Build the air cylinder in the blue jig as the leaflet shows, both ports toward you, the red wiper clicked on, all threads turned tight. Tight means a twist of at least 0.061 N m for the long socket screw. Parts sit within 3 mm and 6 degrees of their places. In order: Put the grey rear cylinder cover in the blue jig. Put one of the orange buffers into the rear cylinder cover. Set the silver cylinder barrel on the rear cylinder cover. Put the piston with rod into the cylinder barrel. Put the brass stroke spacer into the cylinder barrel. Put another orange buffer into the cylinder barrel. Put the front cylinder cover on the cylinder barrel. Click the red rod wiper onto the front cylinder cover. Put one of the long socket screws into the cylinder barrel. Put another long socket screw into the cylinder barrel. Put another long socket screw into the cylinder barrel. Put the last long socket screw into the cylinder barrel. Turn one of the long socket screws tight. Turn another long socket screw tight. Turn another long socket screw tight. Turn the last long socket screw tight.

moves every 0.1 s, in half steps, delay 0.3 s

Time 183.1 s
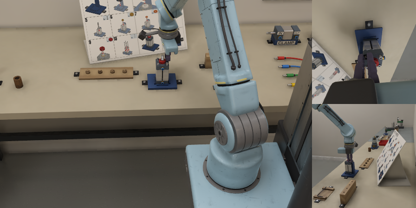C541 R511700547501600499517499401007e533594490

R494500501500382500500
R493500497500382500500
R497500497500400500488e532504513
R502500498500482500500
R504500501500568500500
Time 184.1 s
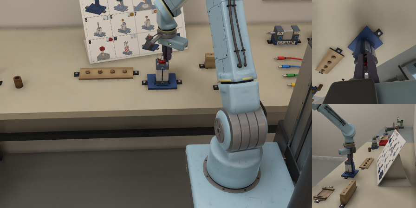C541 R510700547501600500580499439007e540595492

R495500503500432500500
R497500503500390500500e537506518
R494500501500382500500
R496500499500382500500
R495500497500398500488
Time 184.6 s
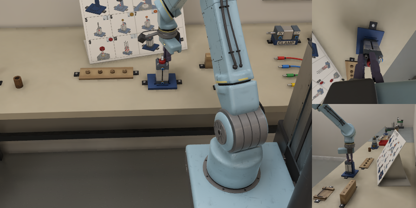C541 R511700547501600500550499413012e536594491

R500500498500482500500
R504500499500568500500e484496493
R504500499500608500500
R506500499500616500500
R504500499500618500500
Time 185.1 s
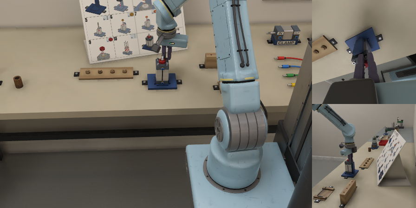C541 R510700547500600500594500467007e542595493

R504500499500602500510e477498489
R500500500500518500506
R497500503500430500500
R495500503498392500500
R494500501498384500500
